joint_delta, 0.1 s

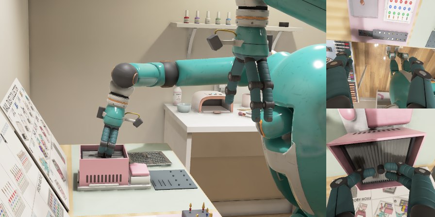R joints 90 53 -58 93 72 -87 -26, 592 -151 79, 25 4 -97, 10 99 6, 18, tips 0 -19 130, 12 15 130, -12 17 131. L joints 115 94 -56 114 -60 111 -35, 383 302 318, 0 0 -100, 0 -100 0, 126, tips 0 75 145, 12 -74 147, -12 -74 147. Torso joints 420. Base. Camera 746 1070 481, -25 -95 -21, -97 25 4

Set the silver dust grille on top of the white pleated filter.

R500500500500500500500502t500501500i500502500m500501499 B500500500
